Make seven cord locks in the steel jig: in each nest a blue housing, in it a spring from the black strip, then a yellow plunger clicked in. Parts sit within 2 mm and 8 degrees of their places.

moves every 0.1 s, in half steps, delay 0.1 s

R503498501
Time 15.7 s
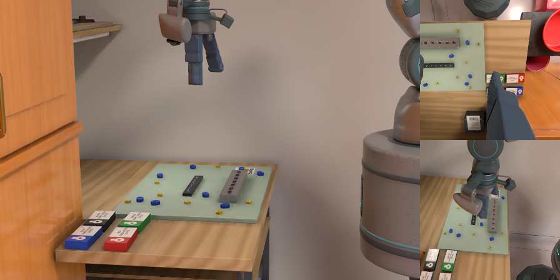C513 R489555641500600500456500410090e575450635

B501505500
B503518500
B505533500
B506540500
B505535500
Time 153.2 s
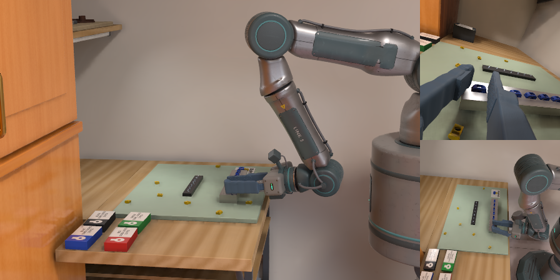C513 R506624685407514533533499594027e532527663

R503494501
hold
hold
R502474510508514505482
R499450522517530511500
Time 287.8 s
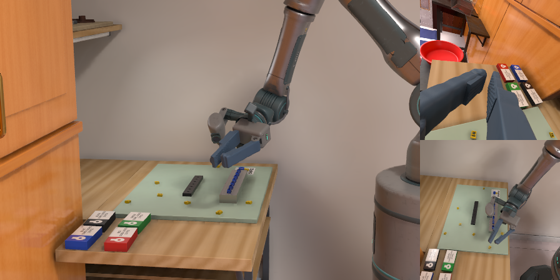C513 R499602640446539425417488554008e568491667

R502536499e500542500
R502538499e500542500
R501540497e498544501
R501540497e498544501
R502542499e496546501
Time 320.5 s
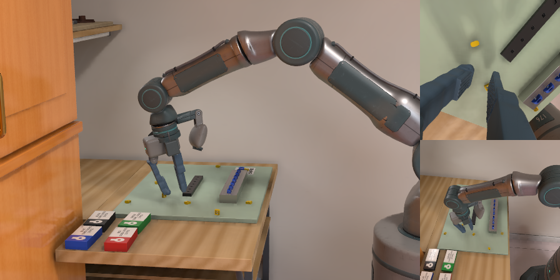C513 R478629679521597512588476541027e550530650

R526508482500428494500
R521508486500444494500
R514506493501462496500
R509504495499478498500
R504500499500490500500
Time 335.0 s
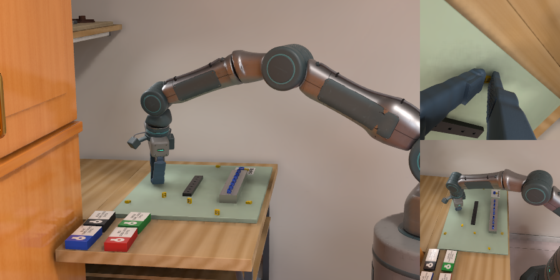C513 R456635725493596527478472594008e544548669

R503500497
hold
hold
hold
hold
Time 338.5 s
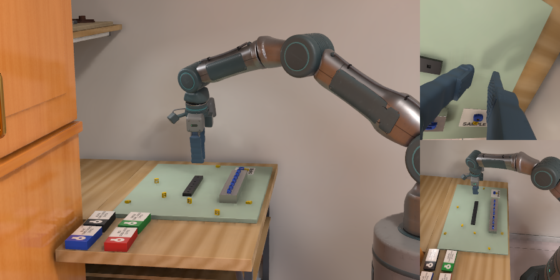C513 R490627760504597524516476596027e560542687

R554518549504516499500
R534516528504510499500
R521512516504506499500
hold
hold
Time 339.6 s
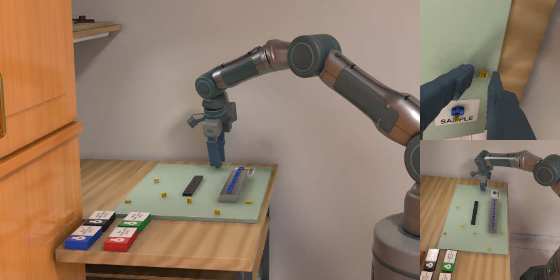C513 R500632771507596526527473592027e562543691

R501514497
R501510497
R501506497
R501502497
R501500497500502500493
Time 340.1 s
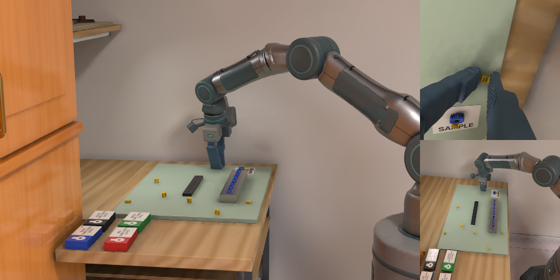C513 R500635771507596526527473592017e562545691

hold
hold
hold
R501500497500500500497
hold
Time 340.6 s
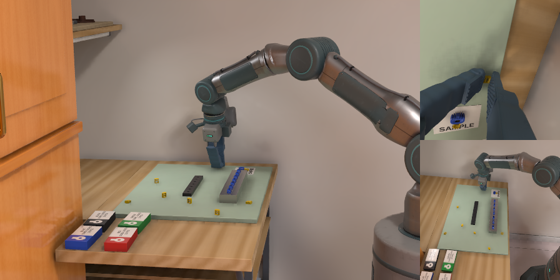C513 R500635771507596526527473592010e561545691

R501500497
R501502496
hold
R500500494
hold
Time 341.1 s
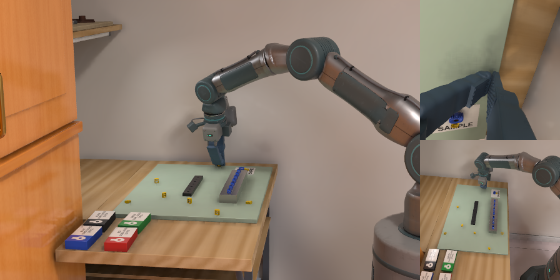C513 R500635771508596526527473592000e561545691

hold
hold
hold
R501500496
hold
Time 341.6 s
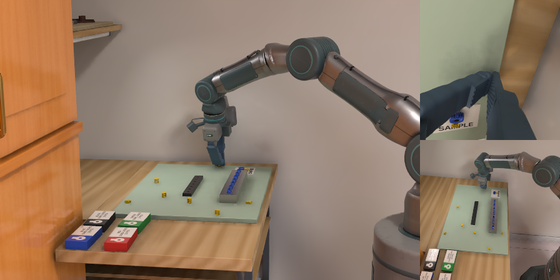C513 R500635771508596526527473592000e561545691

hold
hold
hold
R502498499
R503496501
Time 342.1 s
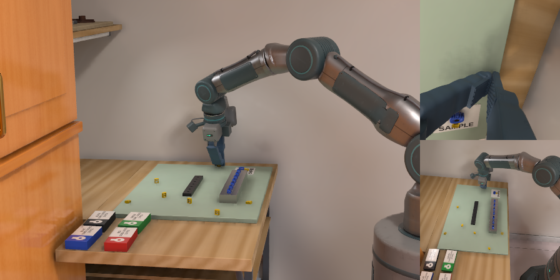C513 R500635771507596526527473592000e561545691

R504498505
R505498509
R505498507496500501500
hold
hold
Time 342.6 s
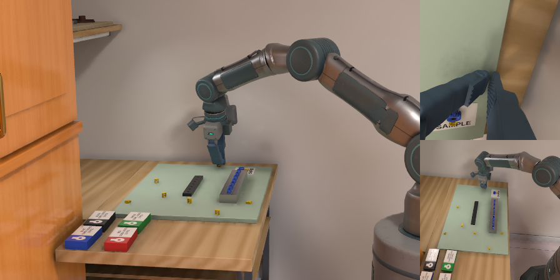C513 R500634773507597524527475593004e562546693

hold
R501496497
hold
hold
hold
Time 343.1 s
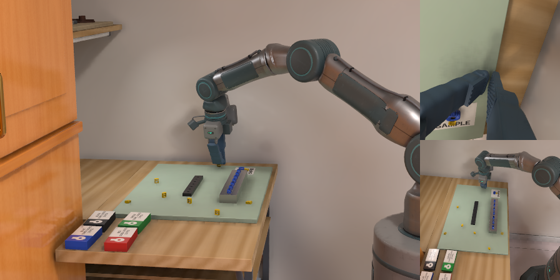C513 R500634773507597524527475593004e562546693

hold
R501492497489500504500
R501488496479498507520
R501490497483498506500
R500494494494500502523
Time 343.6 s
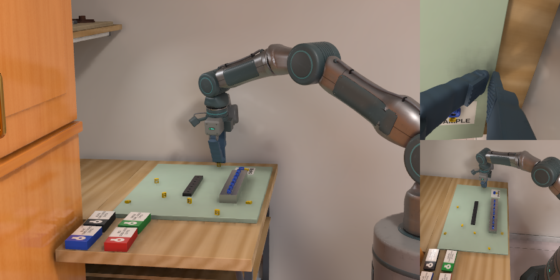C513 R500633773504599515527484595006e563548695

R500486494
R502478495500500500500
hold
R502492499
hold
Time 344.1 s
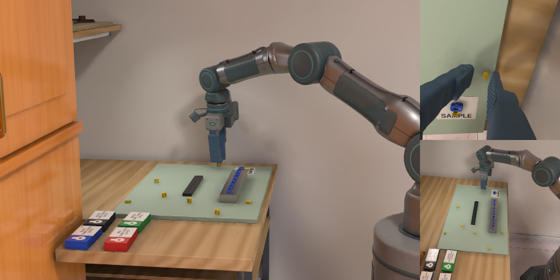C513 R500630772503599514527486595028e563549696

hold
hold
hold
R501496496
R500496494
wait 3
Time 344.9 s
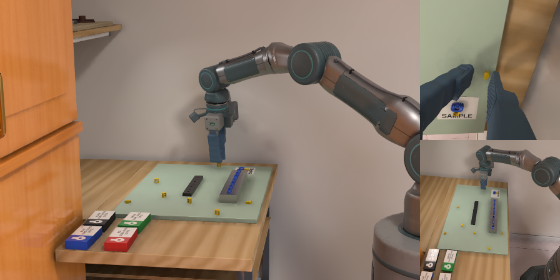C513 R500630772504599514527486595028e563548695

R504474488500496500500
R505450473500490500500
R510428450498482501500
R512424432497474499500
R516424414497466497500
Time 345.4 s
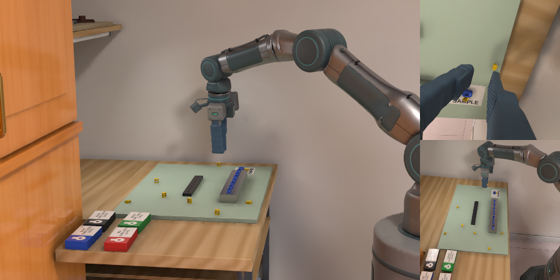C513 R502618763502599513515486598028e567535688

R517432400495460498500
R520444391493456498500
R521456386494454496500
R521470382494454496500
R520480378492452496500
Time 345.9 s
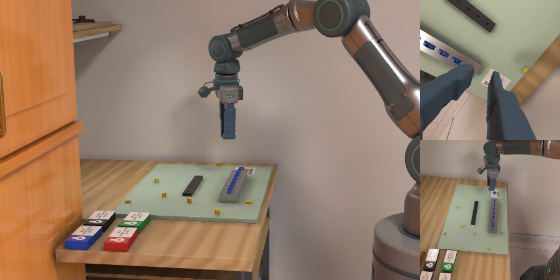C513 R507605735500599510475490596028e578514670

R522492377492452496500
R522502379492452496500
R522514379492452496500
R521526382493454498500
R521538386493454498500
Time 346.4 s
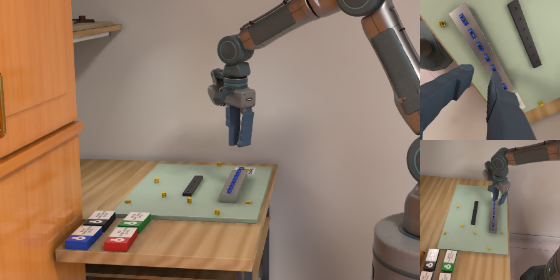C513 R513607703499600505436496577028e587504654

R520548391493456498500
R517562398493460498500
R516572409495464498500
R514570431495472498500
R510560452496480499500
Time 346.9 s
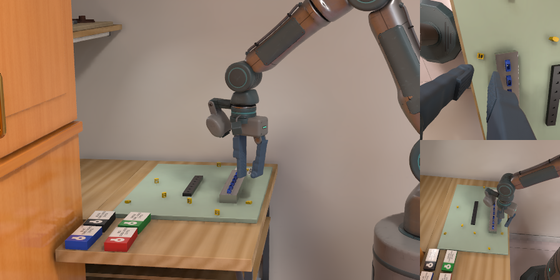C513 R517624678500600500414500550028e586502647

R507542472498490501500
R505526485498496501500
R502510495
hold
R502498499500500500500
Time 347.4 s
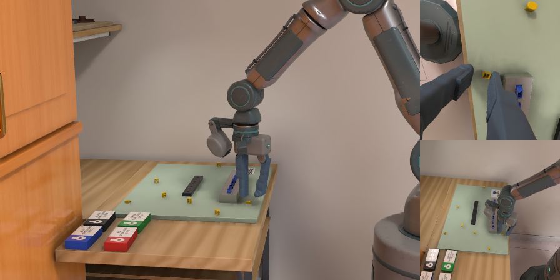C513 R518631674500600499411501546028e584504647

hold
R502498499500500500479
R501502502
R501506504
R503512501
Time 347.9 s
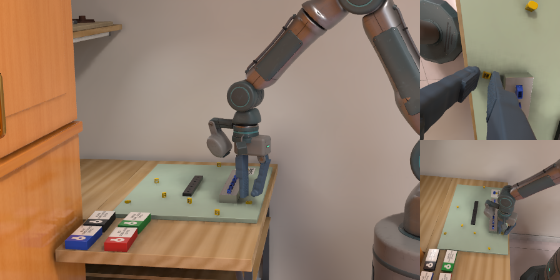C513 R518632675501600499411501546003e583504648

R502514499
R502512499
R502508499
R508504497
R512502493
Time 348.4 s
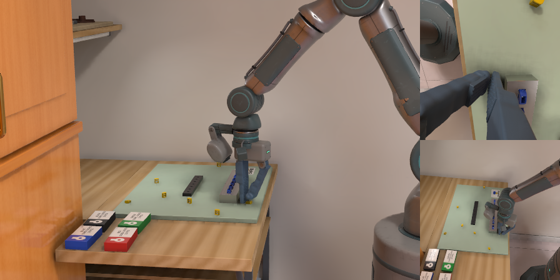C513 R518635675501600499411501546003e581505649

R514498493
R512498493
R509498497
R506498498
R504496499
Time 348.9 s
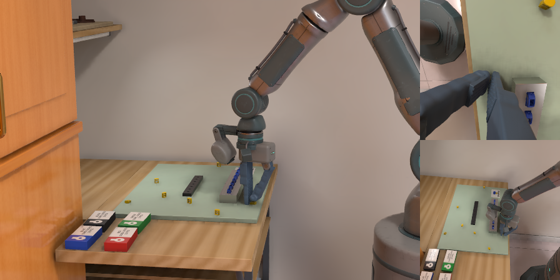C513 R521635673500600499411501546003e583504648

R500492500
R498484501
R498478501502500499527
R500478500
R500482500
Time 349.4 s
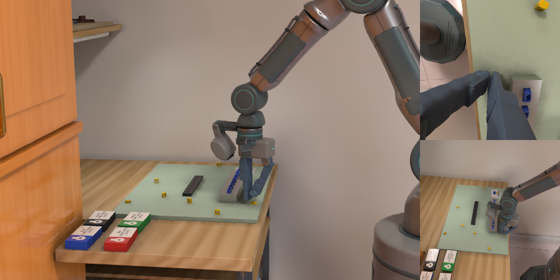C513 R520632674501600500411501546006e584503647

R500488500
hold
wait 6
R501498502
hold
R503498501
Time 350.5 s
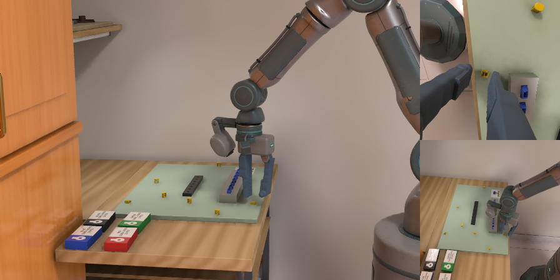C513 R520630674501600500411501546030e585503647

hold
hold
R502498499504500511500
R502500499511500524500
R504500499515500529500
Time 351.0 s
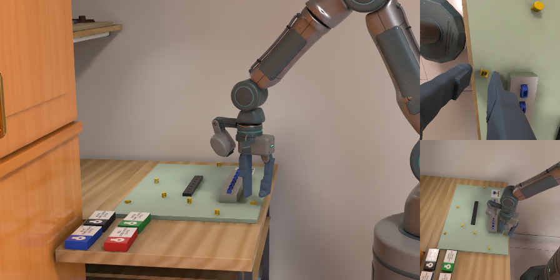C513 R520631674496600502411495546030e589501645

R504502499515500529500
R502502499513500523500
R502500499507500514500
R500498500503500508500
R502500499
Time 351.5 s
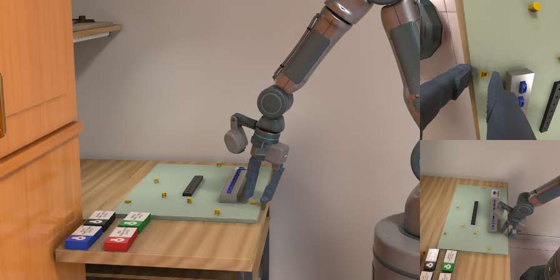C513 R520631674477596512414474544030e595499642

hold
hold
R502506499500500500487
R501514497
R501516497
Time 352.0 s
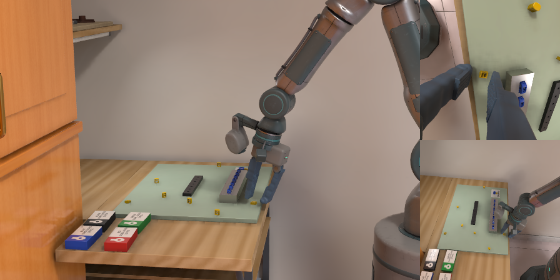C513 R520633674475596512415473544024e594499643

R502512499
R502508499500502500500
R502504499
hold
hold
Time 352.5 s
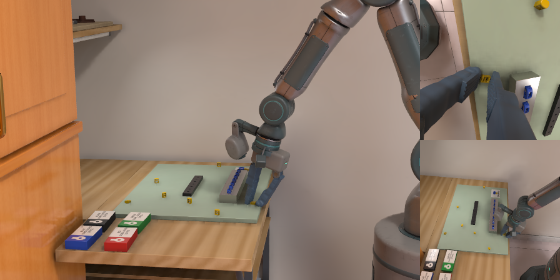C513 R520635674476596512415473545017e592500643

hold
R502502499500500500493
hold
hold
R502502499500500500497
hold
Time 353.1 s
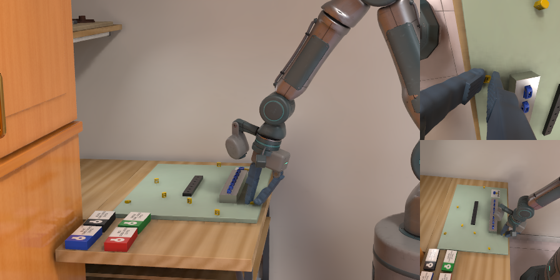C513 R520635674476596512415473545010e592499643

R502500499
hold
hold
R502502499
R498500501
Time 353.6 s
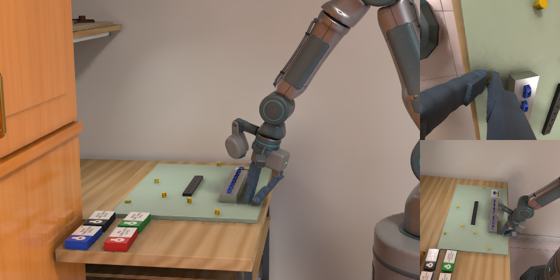C513 R520635674475596513415472545006e592499643

R496500501
R495500504
R493498505499500496500
R495494504494498489500
R498492501493498486500
